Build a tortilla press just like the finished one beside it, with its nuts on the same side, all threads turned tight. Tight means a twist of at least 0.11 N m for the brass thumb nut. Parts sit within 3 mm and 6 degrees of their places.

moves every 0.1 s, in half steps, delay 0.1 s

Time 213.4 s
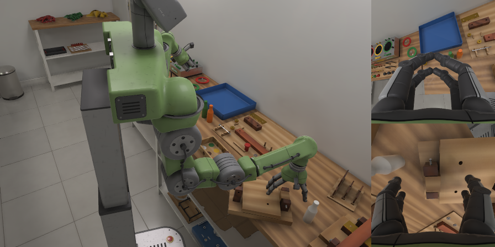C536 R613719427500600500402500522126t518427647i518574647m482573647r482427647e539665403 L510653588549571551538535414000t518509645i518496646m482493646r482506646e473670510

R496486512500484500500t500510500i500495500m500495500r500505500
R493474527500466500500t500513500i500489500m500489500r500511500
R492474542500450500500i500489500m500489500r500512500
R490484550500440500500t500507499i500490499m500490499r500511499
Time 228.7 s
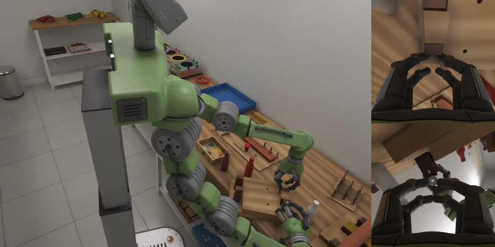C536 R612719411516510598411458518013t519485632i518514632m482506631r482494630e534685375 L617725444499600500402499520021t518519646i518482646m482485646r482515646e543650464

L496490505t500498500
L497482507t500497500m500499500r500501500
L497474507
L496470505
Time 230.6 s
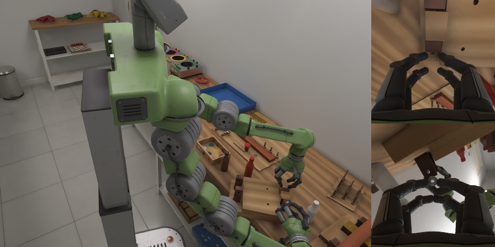C536 R612719411516510598411458518013t518485632i518514632m482506631r482494630e534685375 L617724444499600500402499519020t518518647i518482646m482483646r482517647e544649464

L493506497
hold
Li500500501
Lt500497500i500502501m500502500r500497500
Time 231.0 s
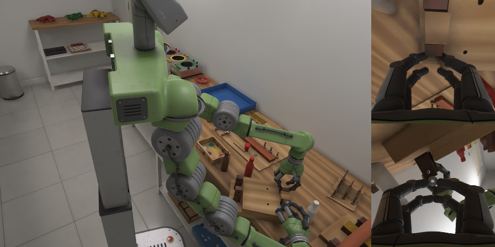C536 R612719411516510598411458518013t518485632i518514632m482506631r482494630e534685375 L617725443499600500402499519020t518518647i518482647m482483646r482517647e544649463

Lt500495500i500504500m500505500r500495500
Lt500495500i500506500
Lt500495500i500506500m500505500r500495500
Lt501500500i500501500m500505500r500495500
Lm500505500r500495500
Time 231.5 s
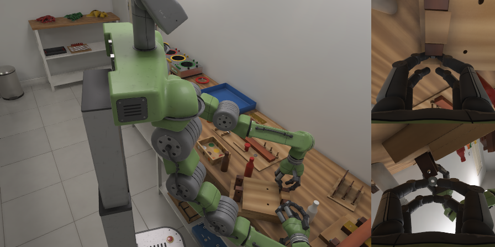C536 R612719411516510598411458518013t518485632i518514632m482506631r482494630e534685375 L617725443499600500402499519013t518514647i518485648m482488647r482512647e544649463

L496498500t500500499m500505500r500495500
Lm500505500r500495500
Lt500491496i500513495m500511495r500489495
Lt500473486i500537478m500533477r500467477
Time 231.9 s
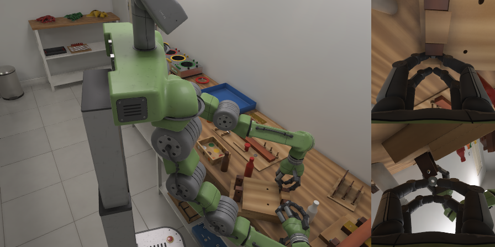C536 R612719411516510598411458518013t518485632i518514632m482506631r482494630e534685375 L617725443499600500402499519014t518515647i518485647m482493647r482507647e544648463

Lt500460472i500552456m500548454r500452453
Lt500464475i500547462m500544460r500456459
Lt500469481i500540473m500538470r500462470
Lt501475486i500533481m500531479r500469478
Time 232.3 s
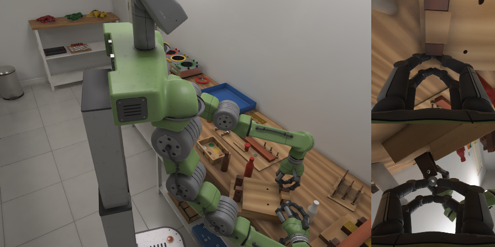C536 R612719411516510598411458518013t518485632i518514632m482506631r482494630e534685375 L617725443499600500402499519007t518512646i518489645m482495645r482504645e544648463

Lt501479489i500528485m500527483r500473483
hold
hold
hold
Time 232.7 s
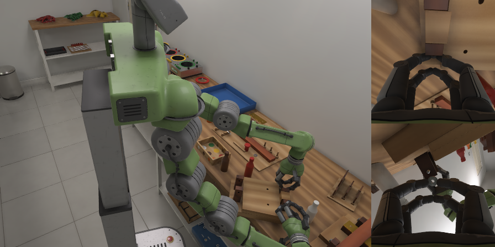C536 R612719411516510598411458518013t518485632i518514632m482506631r482494630e534685375 L617725443499600500402499519007t519512646i518489645m482495645r482505645e544648463

R499504505498502501500
R501512509496506500500
R499514510 Lt500476487i500532482m500530480r500470480
R499512510497504499500 Lt500471483i500537476m500535474r500464473
R498508508
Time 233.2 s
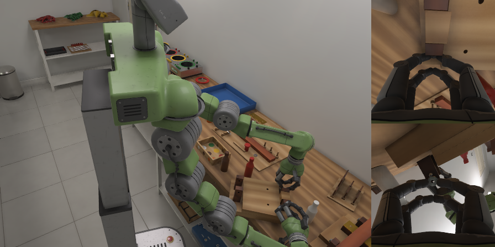C536 R612721412518512598412458522013t518485632i518514632m482506631r482494630e532686376 L617725443499600500402499520007t519512646i518489645m482495645r482505645e544648463

R497504507 Lt500477488i500529484m500528482r500472482
R499500505 Lt500478489i500528485m500527483
R499500505
R499500505 Lt500478488
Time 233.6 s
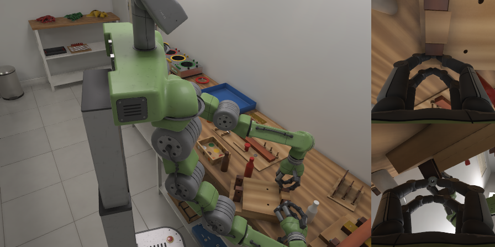C536 R612723413519512597412458522013t518485632i518514632m482506631r482494630e532686376 L617725443499600500402499519008t518512646i518489645m482495645r482505645e544648463

Lt500475486i500531482m500530480r500470479
R498500504
R498502504 Lt500477488i500528485m500527483r500473482
R499500505
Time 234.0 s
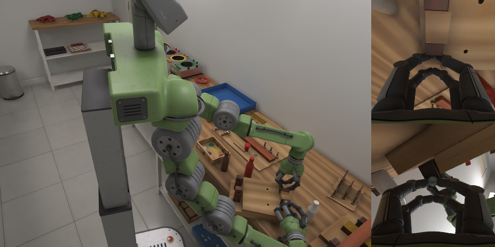C536 R613723414519512597412458523013t518485632i518514632m482506631r482494630e533686376 L617725443499600500402499519007t518512646i518489645m482495645r482505645e544648463

R499498505
R498496508
R498496508
hold
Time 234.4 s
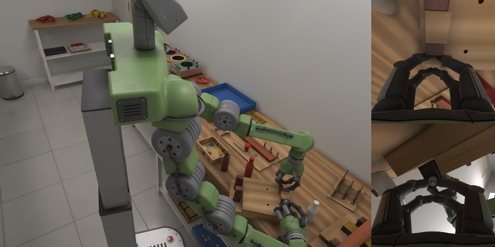C536 R613723415519512597412458523013t518485632i518514632m482506631r482494630e532687377 L617725443499600500402499519008t518512646i518489645m482495645r482505645e544648463

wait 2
Rt500502499i500496498m500497499r500503499
Rt500501500i500499500m500499500r500501500
Rt500499500i500501500m500501500r500499500
Rt500498500i500502500m500502500r500498500
